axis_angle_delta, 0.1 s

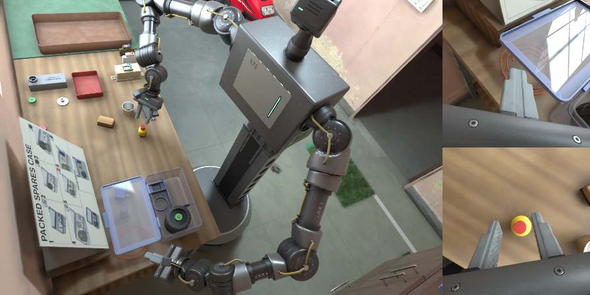R 365 -317 135, 37 22 -90, 50 -87 -1, 38. L 611 201 124, 41 -71 -57, -87 -49 0, 0. Base. Camera 761 367 1169, -49 -32 -81, -78 57 26

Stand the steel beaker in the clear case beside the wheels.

right position: -1.0 -5.9 -0.5; rotation: -0.12 0.06 -0.99 5.1
left position: 0.0 0.0 0.0; gripper: 0.0
base: 0.0 0.0 0.0
